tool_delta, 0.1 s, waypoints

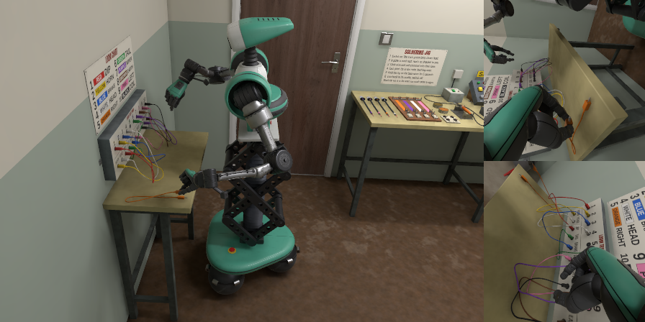R -312 733 1691, -33 93 17, -38 4 -92, 11, tips 15 29 124, 15 65 126, 6 43 74, -10 40 66, -22 39 60. L -215 898 1216, -72 69 4, -2 4 -100, 0, tips 15 -36 124, 16 -58 126, 7 -45 63, -10 -42 56, -22 -41 51. Base. Camera 1768, 2 52 85, 100 -4 0

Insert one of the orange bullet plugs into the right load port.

R500501501500499499499t500500500i500500500m500500500r500500499l500500500 L463498466503513489499t502486496i502514495m500500500r501501500l500500500 B500500500
